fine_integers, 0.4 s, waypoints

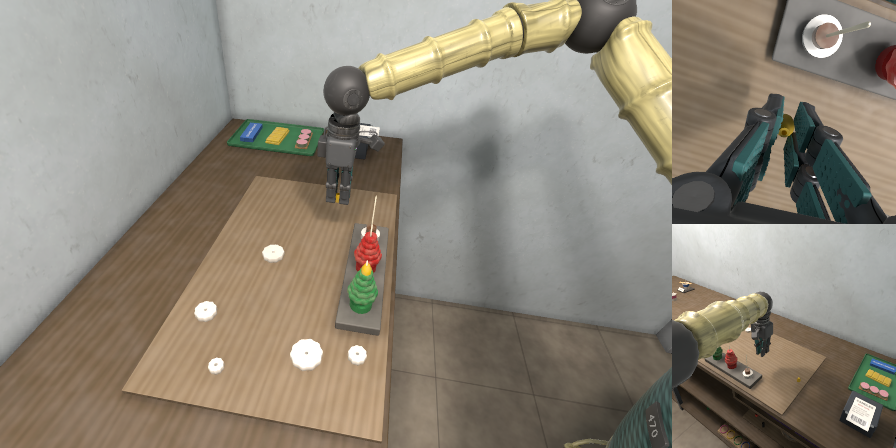R 783 -257 133, 1 0 -100, -28 96 0, 13. Camera 519 374 607, 30 -71 -64, -90 -43 5
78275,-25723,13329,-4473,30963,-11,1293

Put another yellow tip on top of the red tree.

70857,-19934,17732,-4474,31053,64,736
